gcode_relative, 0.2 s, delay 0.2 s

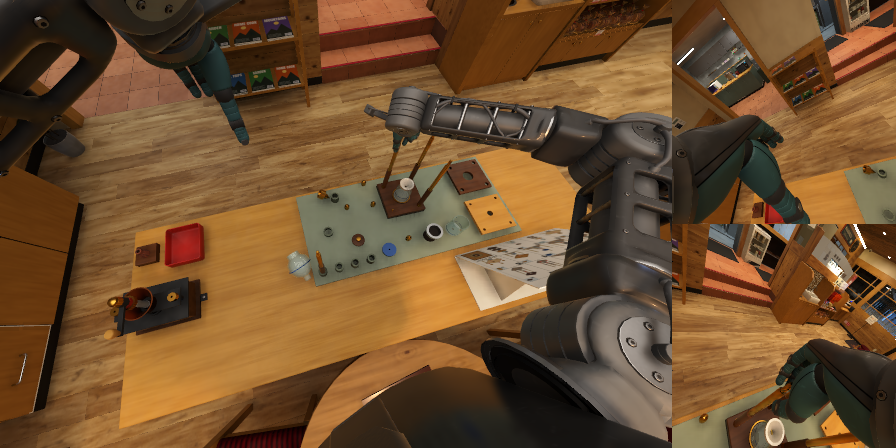R 524 -441 272, 0 -1 -100, 41 -91 0, 21, tips 15 29 124, 24 64 125, 6 65 125, -10 41 64. L 531 -39 564, 0 0 -100, -100 0 0, 96, tips 15 12 123, 21 -106 124, 4 -106 125, -13 -107 122. Head -31 67. Camera 210 -30 798, 33 -20 -92, -52 -86 0

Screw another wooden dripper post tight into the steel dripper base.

T1 G91 G1 X-0.2 Y-0.6 Z0.2 A0.0 B0.0 C21.5 S21.0
